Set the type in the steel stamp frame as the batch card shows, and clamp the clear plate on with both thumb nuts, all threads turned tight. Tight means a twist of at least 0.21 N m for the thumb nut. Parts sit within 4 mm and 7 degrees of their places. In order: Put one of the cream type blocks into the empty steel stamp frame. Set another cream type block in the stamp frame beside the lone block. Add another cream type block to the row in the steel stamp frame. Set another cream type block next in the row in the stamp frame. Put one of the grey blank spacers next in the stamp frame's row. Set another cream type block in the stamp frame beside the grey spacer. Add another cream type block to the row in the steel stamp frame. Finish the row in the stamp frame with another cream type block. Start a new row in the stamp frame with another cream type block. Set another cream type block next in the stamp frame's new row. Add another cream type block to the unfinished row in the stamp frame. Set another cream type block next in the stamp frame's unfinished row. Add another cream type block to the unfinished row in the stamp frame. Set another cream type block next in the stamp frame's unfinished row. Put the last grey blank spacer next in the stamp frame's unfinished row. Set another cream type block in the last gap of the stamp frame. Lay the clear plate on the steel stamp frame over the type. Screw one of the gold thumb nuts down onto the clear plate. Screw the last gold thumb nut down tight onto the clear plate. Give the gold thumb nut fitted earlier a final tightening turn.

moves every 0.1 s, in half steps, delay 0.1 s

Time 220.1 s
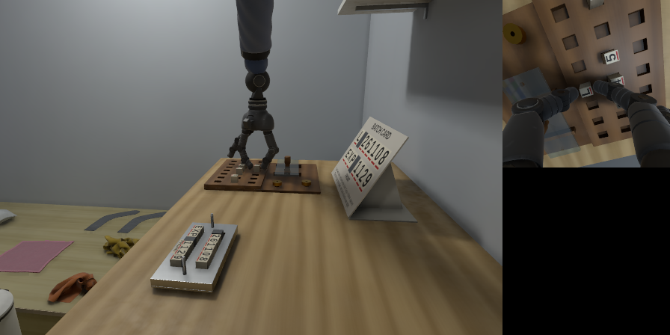C516 R509573506500600500414499551068t500478677i515519678m485618660e504429412

Rt500503500
Rt500504500i500497500
Rt500505500i500496500
Rt500506499i500495500
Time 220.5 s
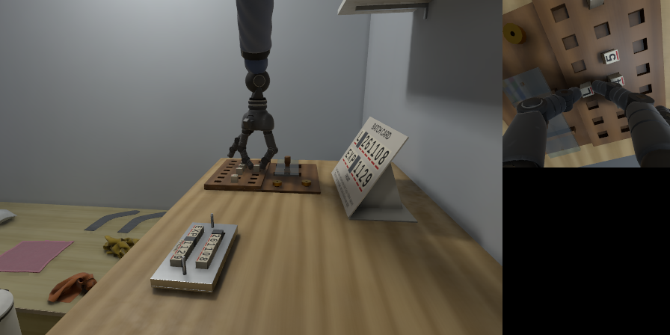C516 R509573506500600500414500551064t500481677i515518678m485618660e504429412

Ri500494499
Rt500505498i500493498
Rt500504497i500492497
hold
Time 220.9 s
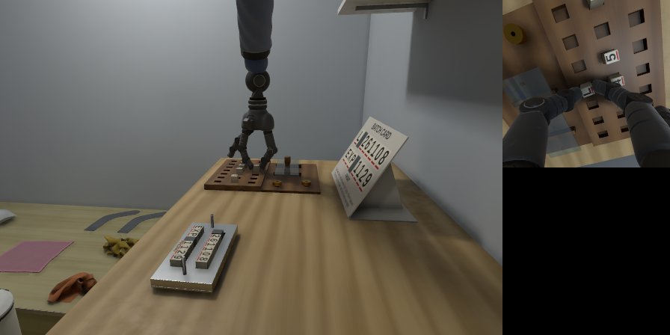C516 R509573506500600500414500551063t500482677i515518679m485618660e504429412

hold
R499478497
R498458495
R494440478
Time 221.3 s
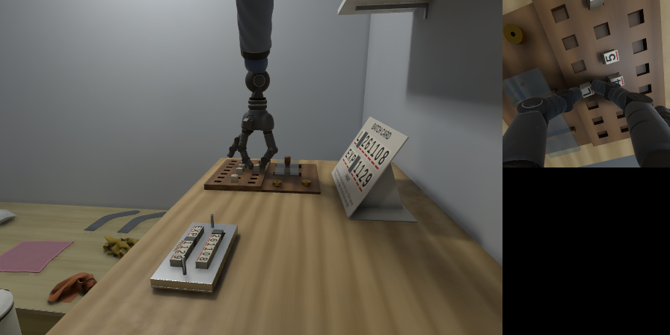C516 R509570506500600500414499551063t500482676i515517679m485618660e505428410

R490436455498500499500e514474456
R484454422e519480432
R480478401498502499500
R479496386
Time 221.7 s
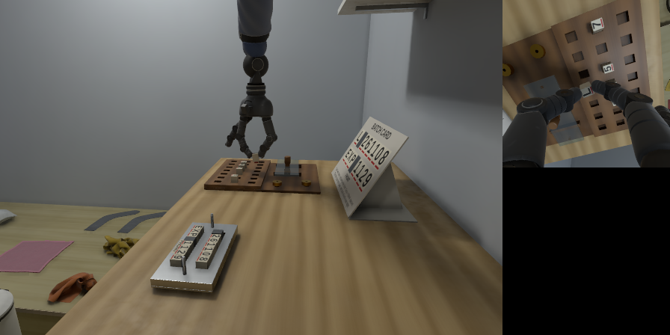C516 R507560495500600500414500551063t500482676i515517679m485618660e509424394

R479498386497502501500
R477498387495502502500
R477498387
R477498387497502501500
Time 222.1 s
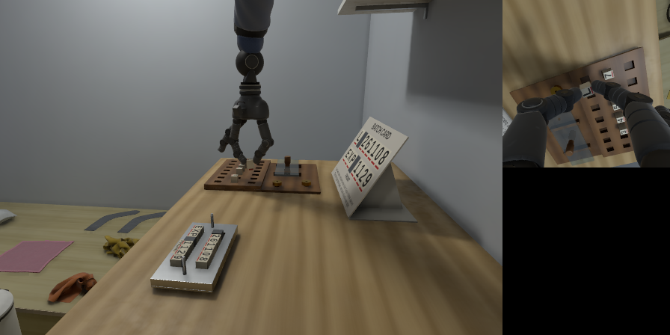C516 R503560471500600498415501552063t500482676i515517679m485618660e511426372

R478496385497504501500
R478496385
R479498388496502500500
R479498388
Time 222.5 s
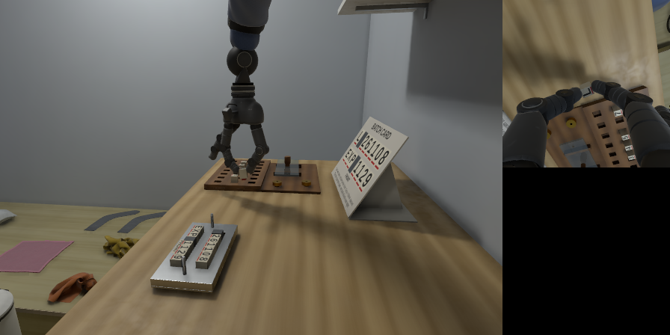C516 R498560447500600497416502554063t500482676i515517679m485618660e510428349

R479498388496502500500e479512397
R477498387e475520391
R478496385497502501500
R477498381497502503500
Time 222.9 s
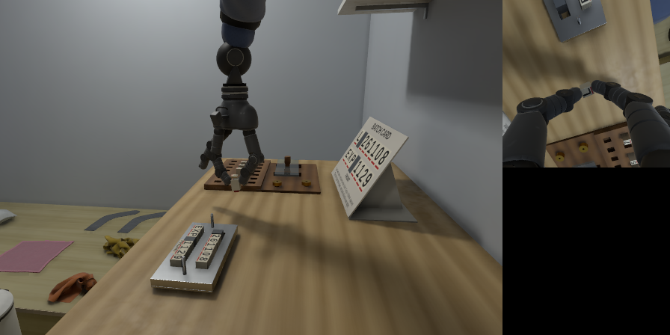C516 R494560423500600495416503555063t500482676i515517679m485618660e505432326

R478498390497502501500
R480502401496502500500e463510410
R484508418e467508426
R489520448e485490464
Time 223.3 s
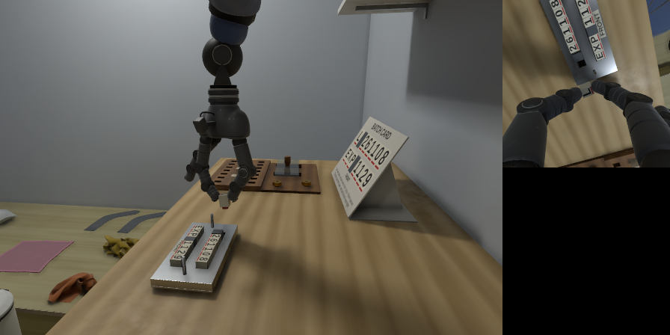C516 R490561401500600494417503556063t500482676i515517679m485618660e497433306

R493528475e504472502
R498518495
hold
hold
